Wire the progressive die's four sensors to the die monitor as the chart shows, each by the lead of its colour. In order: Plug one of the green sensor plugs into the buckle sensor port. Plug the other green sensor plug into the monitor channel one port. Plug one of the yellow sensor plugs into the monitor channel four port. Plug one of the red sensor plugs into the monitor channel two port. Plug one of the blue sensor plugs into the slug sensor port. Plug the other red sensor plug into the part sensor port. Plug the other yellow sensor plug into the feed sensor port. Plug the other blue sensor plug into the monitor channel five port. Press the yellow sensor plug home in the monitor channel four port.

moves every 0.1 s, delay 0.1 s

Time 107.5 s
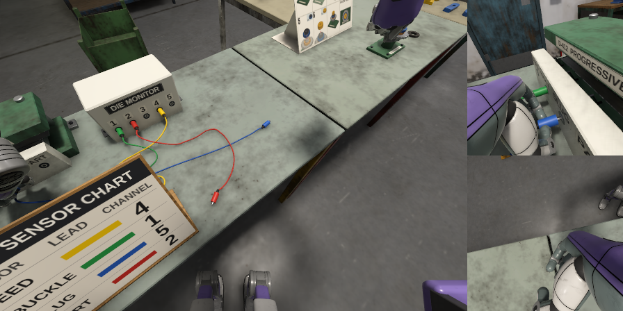C560 R579544360531551580512581443016t517525606i517568608m506543574r490540566e600506279 L360615290476591534582500558002t518466606i520442608m506455563r490457555e373532230 E500559

Lt502484492i499517488
Lt503482490i504518488
hold
hold
L498500503
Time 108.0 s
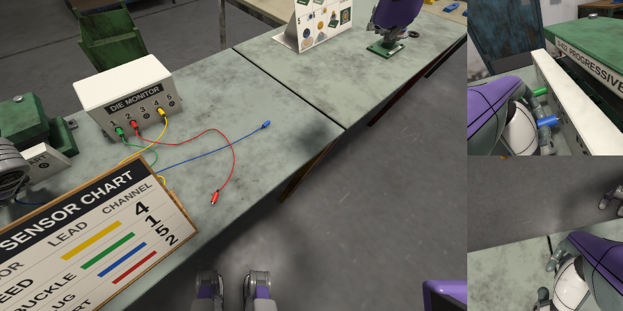C560 R579544360531551580512581443016t517525606i517568608m506543574r490540566e600506279 L360615291476591534582500558002t517465605i518442607m506455563r490457555e373532230 E500559

L497500505
L496500508
L496500509500499500500
L495500511
L494500512
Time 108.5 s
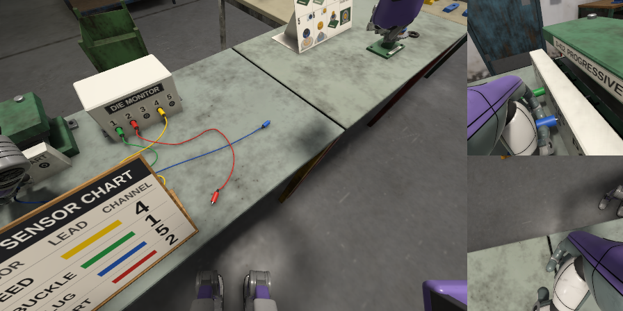C560 R579544360531551580512581443016t517525606i517568608m506543574r490540566e600506279 L359615292476591533581500559001t515465605i518442607m506455563r490457555e373532232 E500559

L495500511
L496500509501500500500
hold
hold
L497500506
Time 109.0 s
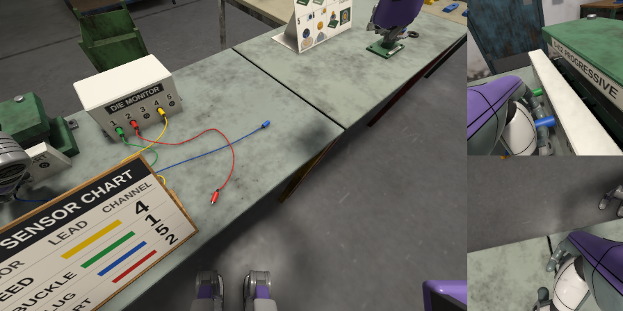C560 R579544360531551580512582443016t517525606i517568608m506543574r490540566e600506279 L358615293476591533580500559001t515465605i518442607m506455563r490457555e373533233 E500559

L498500504
L499500503
L500500501
L501500500
L501500499
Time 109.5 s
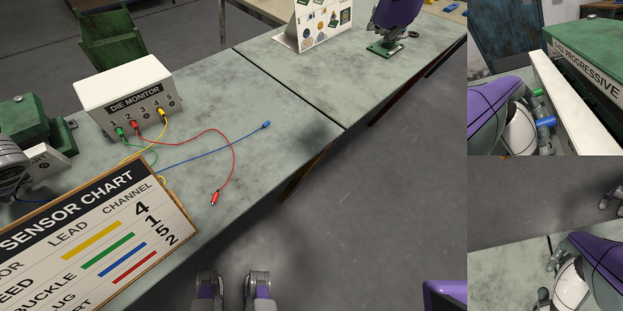C560 R579544360531551580512581443016t517525606i517568608m506543574r490540566e600506279 L358615292476591534581500559001t516465605i518442607m506455563r490457555e373532232 E500559

L501500499
Lt503484491i504516489
Lt502489494i503513493m500499499
Lt501492496i502509495
Lt501493497i502508496
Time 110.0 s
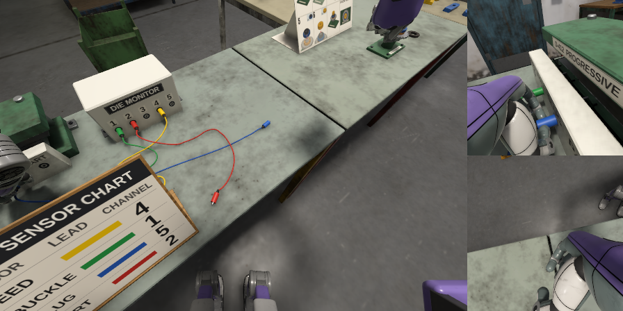C560 R579544360531551580512581443016t517525606i517568608m506543574r490540566e601506279 L359615292476591534581500559002t517465605i518442608m506455562r490457555e373532231 E500559

Lt500498499i500503499m500501501
Lt500501500i500501500m500501501
Li499500499
L500501499t500502499i500499499
Lt500502499i500498499
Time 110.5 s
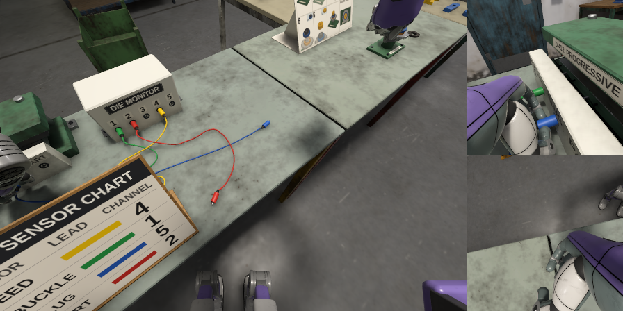C560 R579544360531551580512581443016t517525606i517568608m506543574r490540566e601506279 L359615292476591534581500559004t517467606i518440608m506455563r490457555e373532231 E500559

Lt499506500i499494500m500500502r500501502
Lt500508502i499492500m500501506r500501505
Lt500505501i499495500m500502507r500503506
Lt501501501m500501507r500502507
L500498499t501498500m500500506r500501505
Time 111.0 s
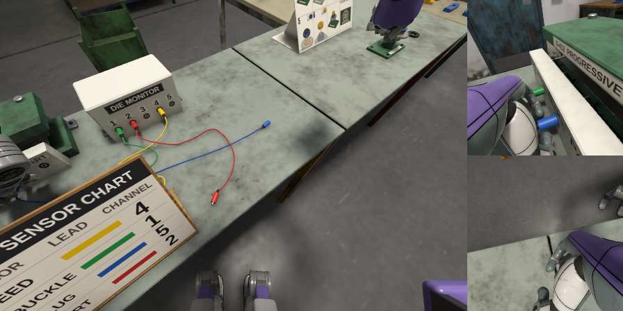C560 R579544360531551580512581443016t517525606i517568608m506543574r490540566e601506279 L359615292476591533581500559015t516475607i517433608m506457569r490459561e373532231 E500559

L503488496r500500504
L507478492500499500500t500501500i500498500
L512475488500494500500
L514477487500487500500i500499500m500500501
L515482488500483500500
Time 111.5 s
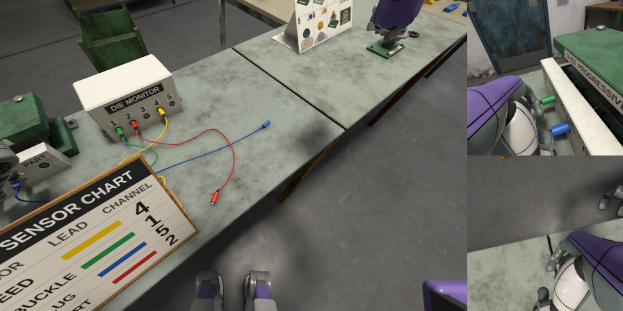C560 R579544360531551580512581443016t517525606i517568608m506543574r490540566e600506279 L362606288474591532577500564016t517474607i517431608m506456574r490460566e373530227 E500559

L515489490499482500500
L515492492499481500500
L516492493500480500500
L518492495500480500500
L520493497499481500500
